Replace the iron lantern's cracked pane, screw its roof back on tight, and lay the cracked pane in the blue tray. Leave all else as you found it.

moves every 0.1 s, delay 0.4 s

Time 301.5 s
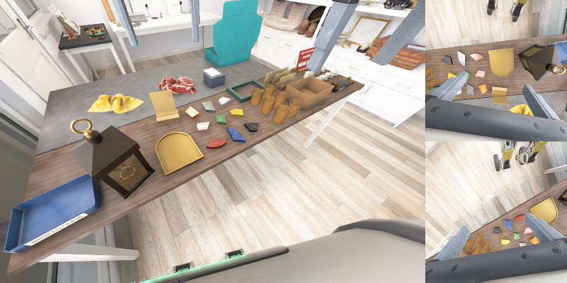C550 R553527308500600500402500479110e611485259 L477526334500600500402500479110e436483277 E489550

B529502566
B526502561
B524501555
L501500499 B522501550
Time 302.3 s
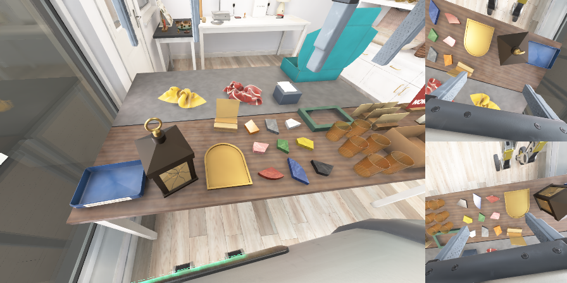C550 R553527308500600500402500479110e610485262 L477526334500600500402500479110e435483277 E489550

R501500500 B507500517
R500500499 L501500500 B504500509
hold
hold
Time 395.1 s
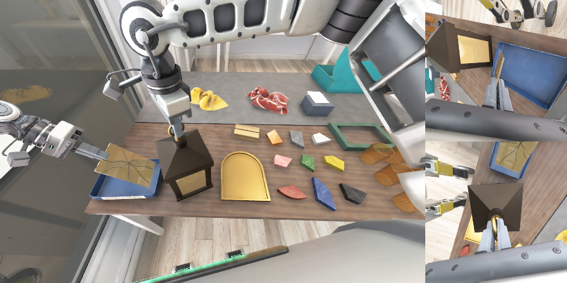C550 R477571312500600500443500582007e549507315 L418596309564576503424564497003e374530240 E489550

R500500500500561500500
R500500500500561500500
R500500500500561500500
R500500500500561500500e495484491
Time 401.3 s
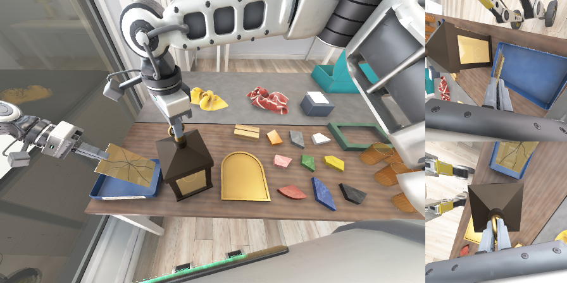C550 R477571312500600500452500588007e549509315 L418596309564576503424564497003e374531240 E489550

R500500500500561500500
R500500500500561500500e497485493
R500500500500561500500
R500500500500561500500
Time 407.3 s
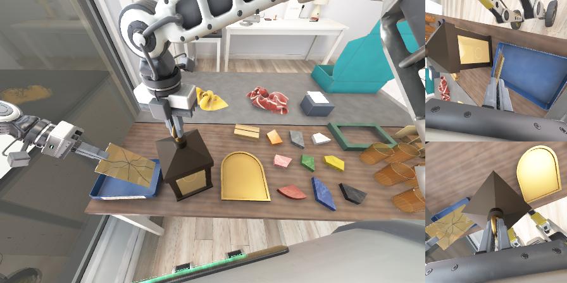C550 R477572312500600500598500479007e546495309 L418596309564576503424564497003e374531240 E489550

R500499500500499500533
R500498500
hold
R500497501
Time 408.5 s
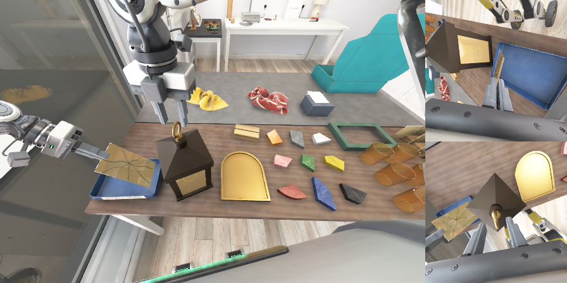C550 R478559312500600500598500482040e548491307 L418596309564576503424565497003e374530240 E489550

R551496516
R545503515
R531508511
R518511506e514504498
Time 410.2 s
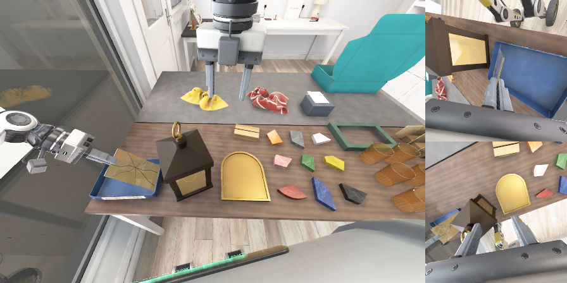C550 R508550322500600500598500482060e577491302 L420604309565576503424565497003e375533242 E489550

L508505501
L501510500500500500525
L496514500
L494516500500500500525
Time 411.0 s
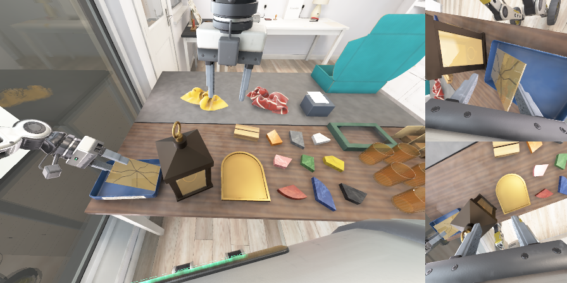C550 R508550322500600500598500482060e577491303 L423611310565576503424565496085e376536244 E489550

L494517499
L493515499
L492512500
L493509500
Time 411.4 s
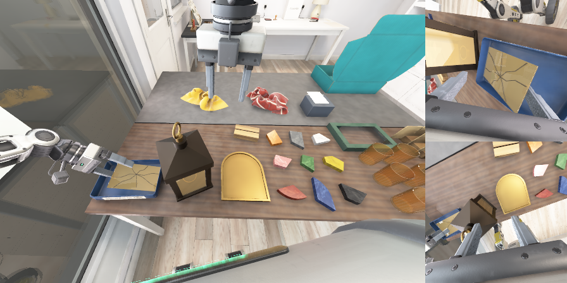C550 R508551322500600500598500482060e577491303 L421619310565576503424565496110e377539247 E489550

L494506500
L496503500
L497501500
hold
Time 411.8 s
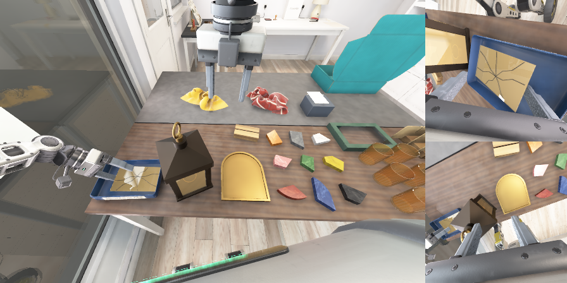C550 R508551322500600500598500482060e577491303 L418625309565576503424565496110e378542248 E489550

hold
hold
L497498500
L495495500
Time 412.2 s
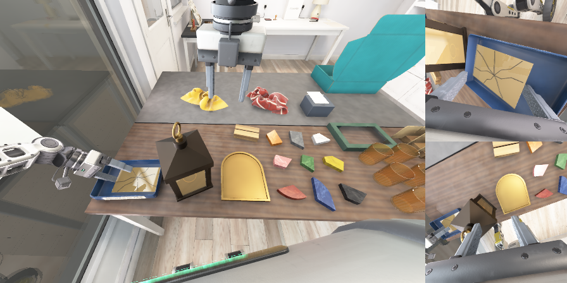C550 R508551322500600500598500482060e577491303 L416626309565576503424565496110e378543249 E489550

L494492500500500501500
L493488499500500502500
L491479500500500506500
L490469500500500511500
L492458500499500515500e493470489
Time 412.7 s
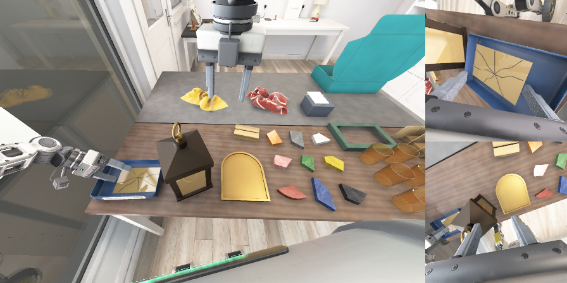C550 R508551322500600500598500482060e577491303 L415626309565576503424565496110e378543248 E489550

L494454499499500516500
L496461500499500512500
L498473500499500507500
L499487500499500503500
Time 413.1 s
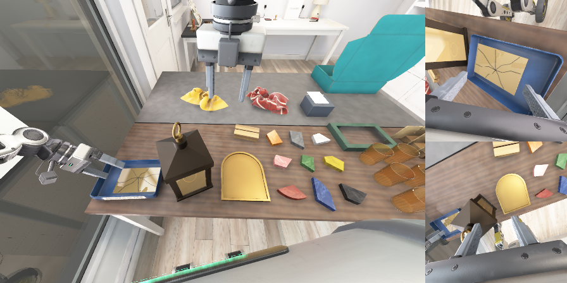C550 R508551322500600500598500482060e578491303 L411617309557582503418557496110e376537244 E489550

L500496500500501501500
hold
L501500500500500500500
hold
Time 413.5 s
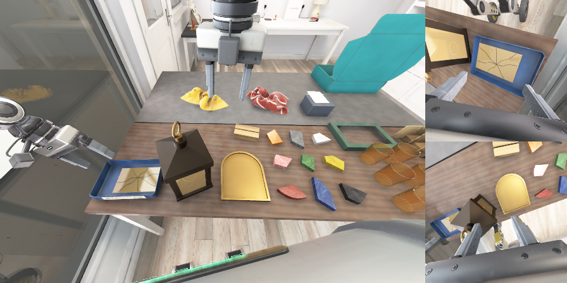C550 R508550322500600500598500482060e577491303 L409600309542591502409542495110e374527241 E489550

L500500500
hold
hold
hold
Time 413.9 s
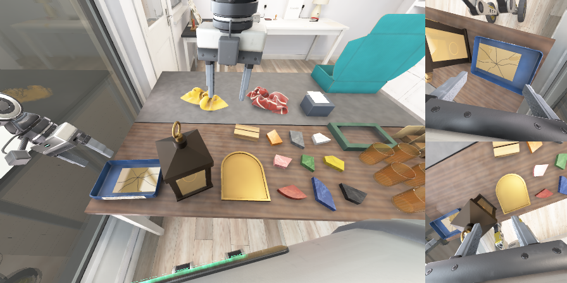C550 R508550322500600500598500482060e577491303 L409599309541591502409541496110e374527240 E489550

hold
hold
hold
hold
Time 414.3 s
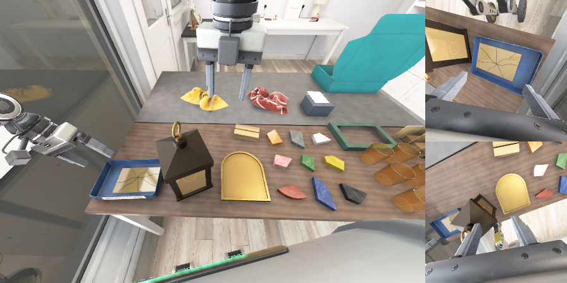C550 R508550322500600500598500482060e577491303 L409599309541591502409541496110e374527240 E489550

hold
hold
hold
hold
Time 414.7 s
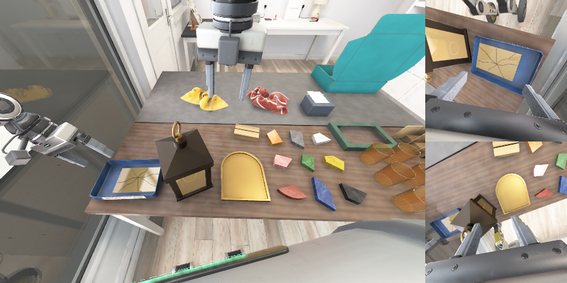C550 R508550322500600500598500482060e577491303 L409599309541591502409541496110e374527240 E489550

done
